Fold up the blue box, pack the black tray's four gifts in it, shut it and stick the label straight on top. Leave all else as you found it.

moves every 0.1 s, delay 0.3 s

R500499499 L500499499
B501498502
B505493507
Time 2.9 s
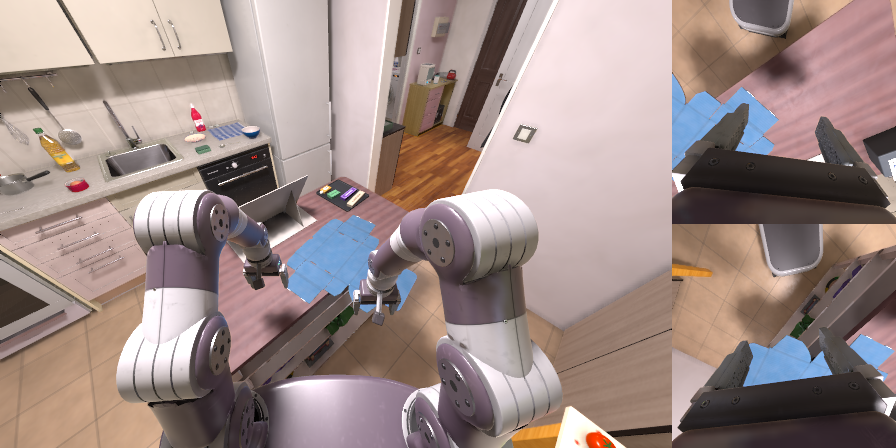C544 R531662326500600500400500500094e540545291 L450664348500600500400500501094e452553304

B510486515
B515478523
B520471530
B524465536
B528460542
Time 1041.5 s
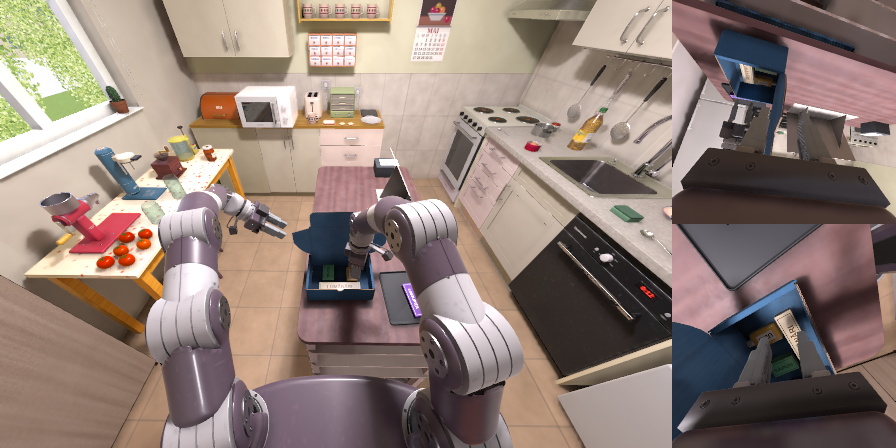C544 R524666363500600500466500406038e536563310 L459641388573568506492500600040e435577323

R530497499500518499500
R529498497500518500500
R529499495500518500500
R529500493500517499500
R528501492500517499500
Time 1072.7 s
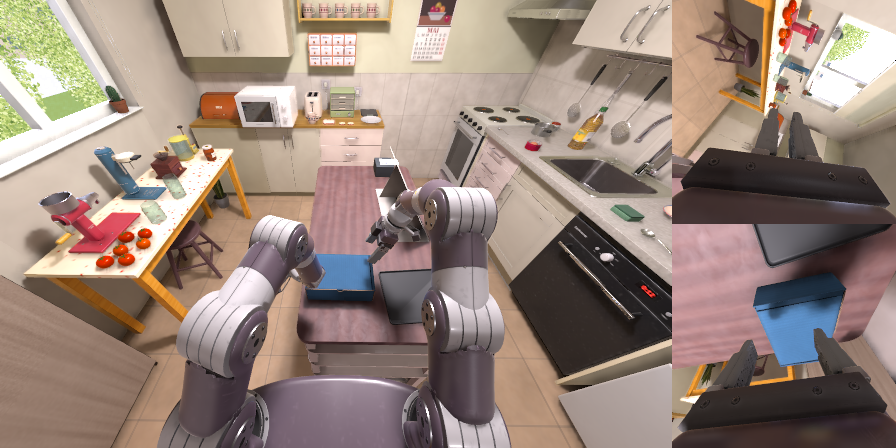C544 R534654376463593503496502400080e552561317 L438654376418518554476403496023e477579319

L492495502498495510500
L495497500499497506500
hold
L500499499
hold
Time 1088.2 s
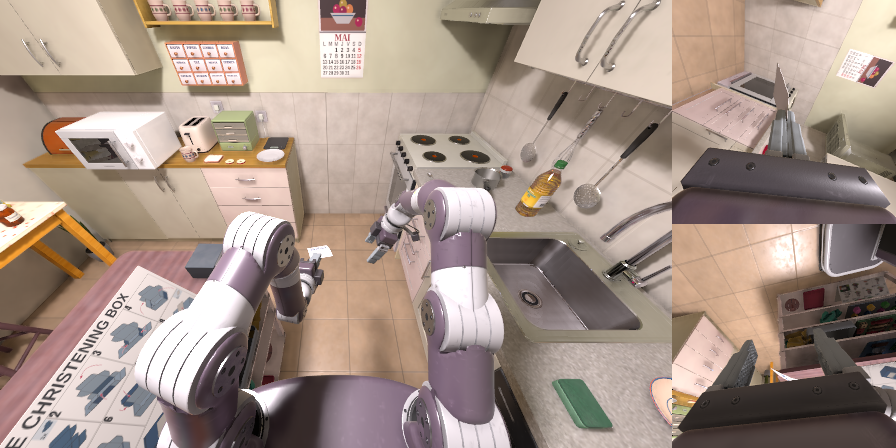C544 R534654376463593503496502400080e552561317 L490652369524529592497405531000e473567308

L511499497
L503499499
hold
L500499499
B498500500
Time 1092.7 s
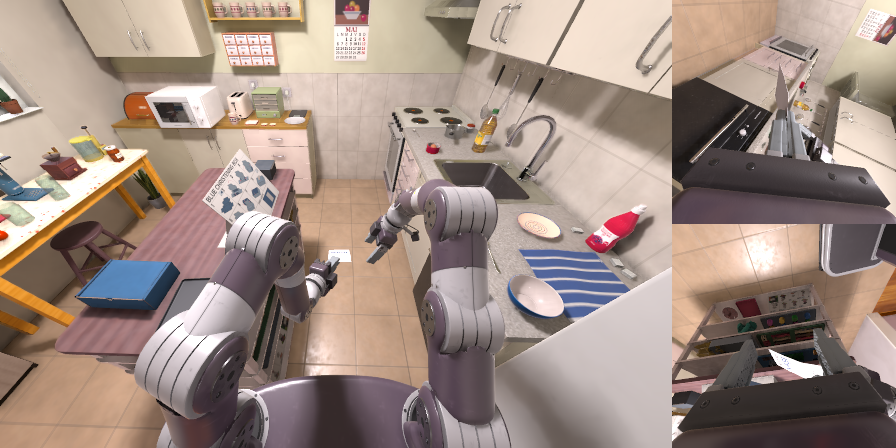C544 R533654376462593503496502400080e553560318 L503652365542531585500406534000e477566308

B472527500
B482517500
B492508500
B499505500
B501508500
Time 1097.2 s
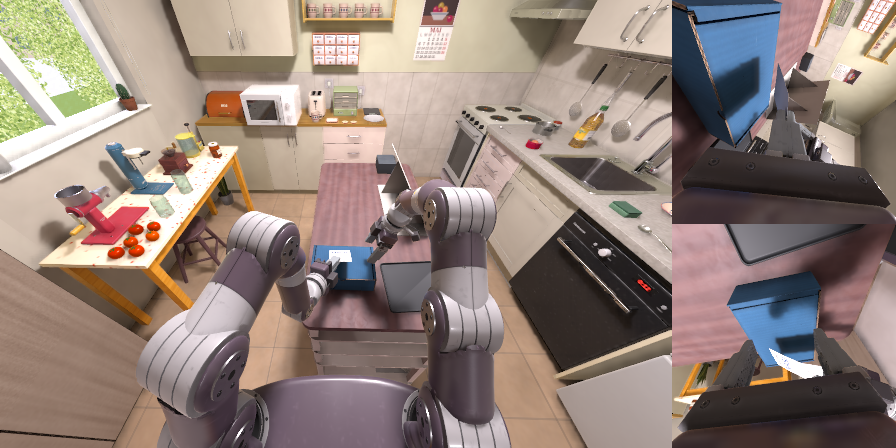C544 R534654376463593503496502400080e552561317 L504652366542531585500406534000e475566306

R504499510500501500481 L518512517500504500500
R504499510 L512518506
R503499510501501500481 L504522494
R503499510 L499522489
R503498510500500500488 L498519490
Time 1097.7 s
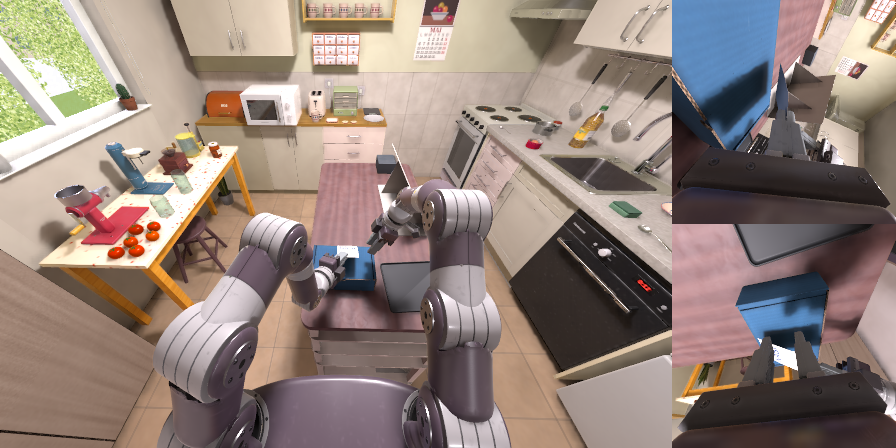C544 R535654380462593503495501400031e553563319 L512656373547531583502406534000e477570310

R502499509 L499516492
R501499507 L500512495
L500505497
R498499500
R489503500 L499499498
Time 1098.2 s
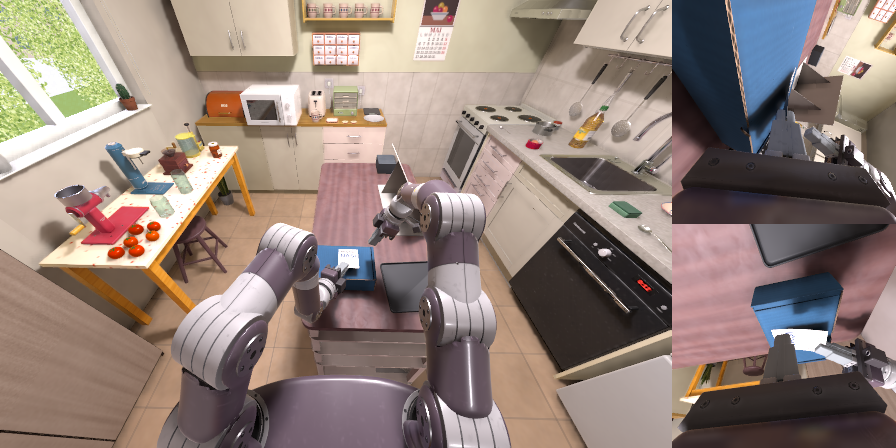C544 R537654386462593503495501400000e554567322 L512667369547531583502406534000e481580314

R478507501
R466512502500501499500
R458515504
R457518503
R462520502
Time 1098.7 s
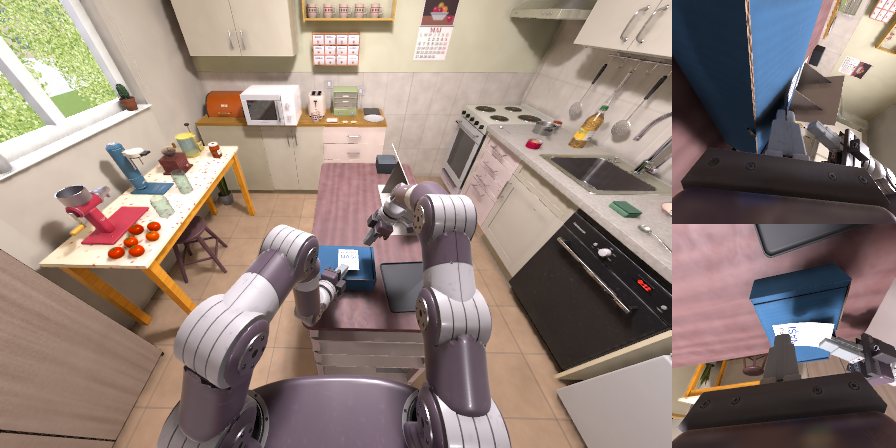C544 R531656387463593503494501400000e551569324 L512668369547531583502406534000e481581315

R477523500
R492525498
R500519497
R501512498 L500499499500501500511
hold
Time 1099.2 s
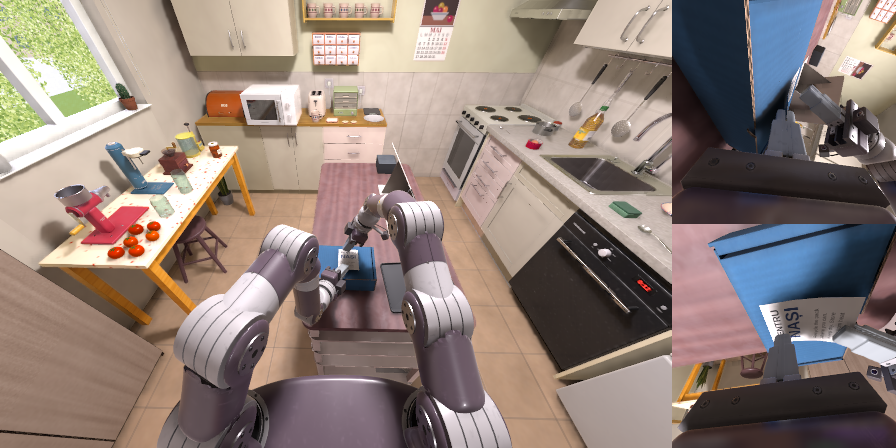C544 R514668389463593503494501400000e541576328 L512668369547531583502406534000e482581315

R500505499
hold
hold
hold
L500499499
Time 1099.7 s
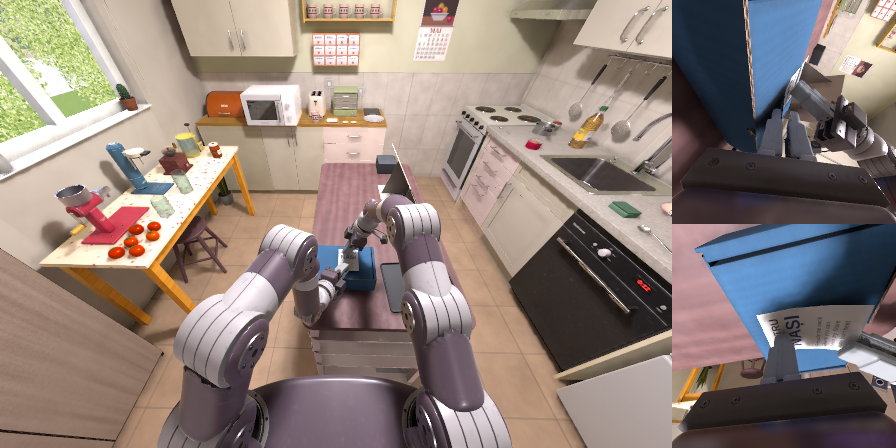C544 R514671389463593504494502400000e541579329 L512668369548531582502406534011e481581315

L500497494
L499495488
L497493482
R500503498 L493491478500500500512
R500497497 L481488480
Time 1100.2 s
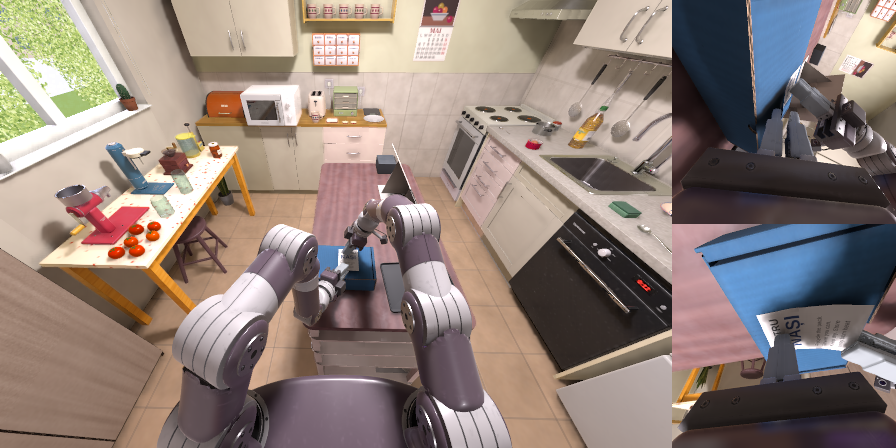C544 R513671389463593504494502400000e541579329 L512667367547531582502406534011e481581315

R500491493 L470484484501500499514
R499490481 L464483486
R498495470 L463483487500500500506
R499504477 L468485488
R500510491 L475488491
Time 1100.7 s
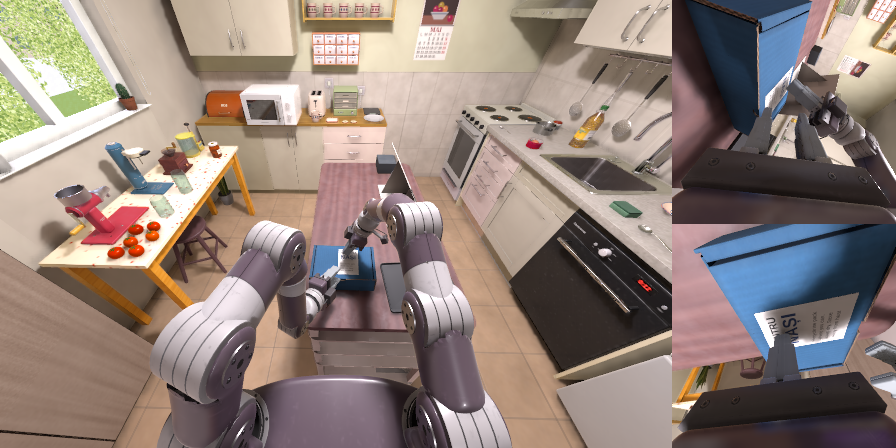C544 R513669387463593504494502400000e541577327 L502661357548531582502406534034e476575311

R500503498 L486494496
R500491494
R500490481
R499496470
R499506477
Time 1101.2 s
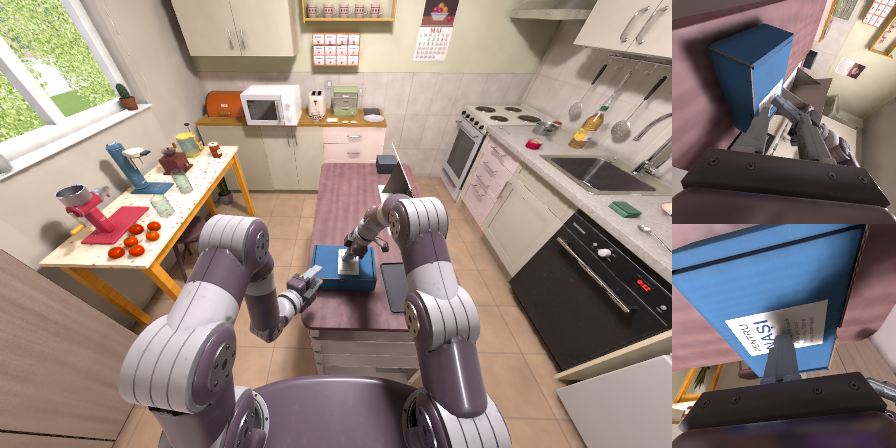C544 R513670380463593504494502400000e541572325 L490656354548531582502406535040e462569309

R500511491
R500500499
R502483501500500500515
R510471501
R520466502500500500522
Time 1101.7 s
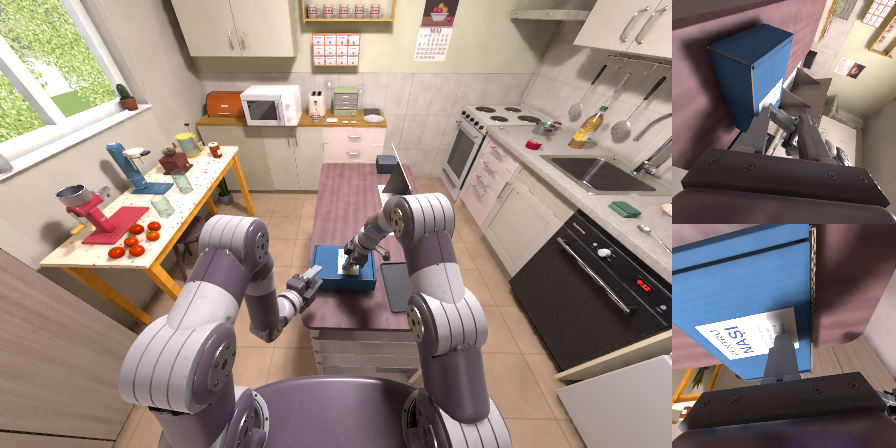C544 R512672371463593504494502400000e540567322 L490656354548531582502406534040e462569310

R529467504
R533471507500500500513
R530476507
R524482504
R513489502
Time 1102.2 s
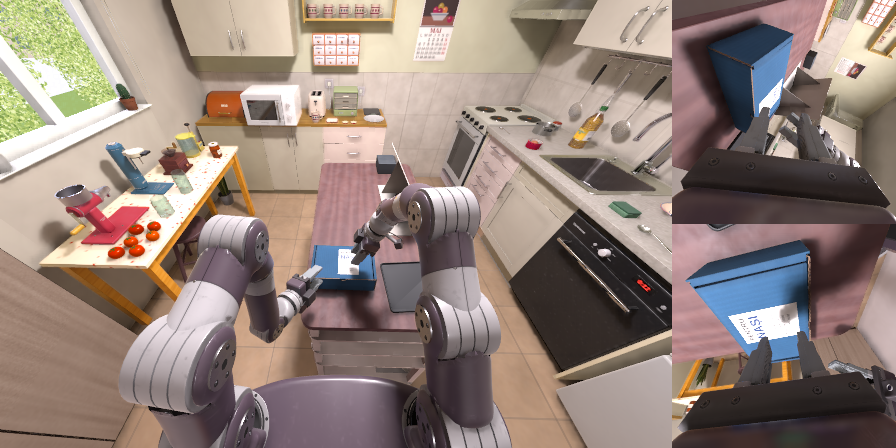C544 R522656373463593504493502400050e545560316 L490656354548531582502406534040e462569310

hold
hold
hold
hold
hold
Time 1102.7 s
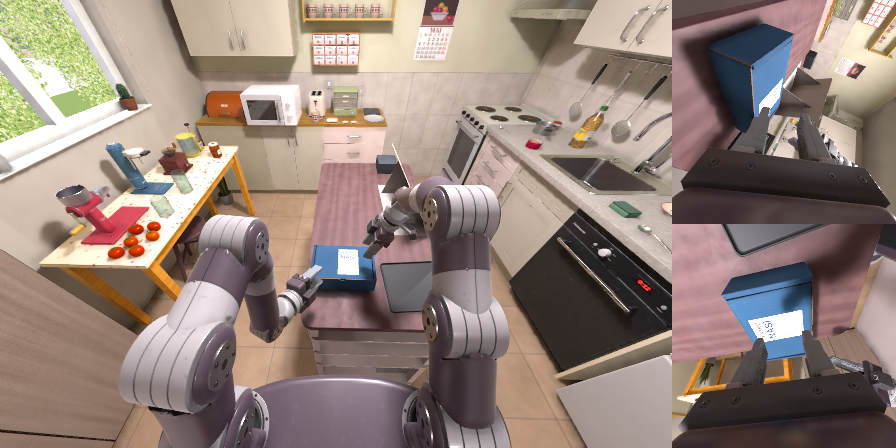C544 R530650375463593504493502400050e550558314 L489656354548531582502406534040e462569310

hold
hold
hold
hold
hold
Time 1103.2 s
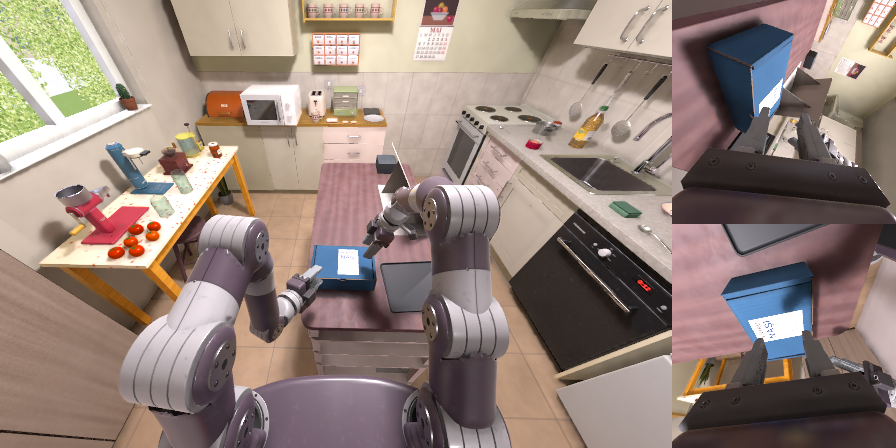C544 R530650375463593504494502400050e550558314 L490656354548531582502406535040e462569310

hold
hold
hold
hold
hold
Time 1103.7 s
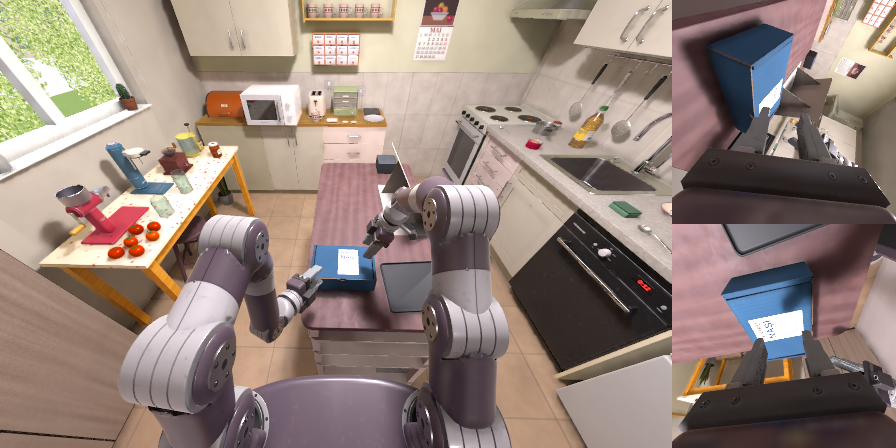C544 R530650375463593504494502400050e550558314 L490656354548531582502406535040e462569310

done
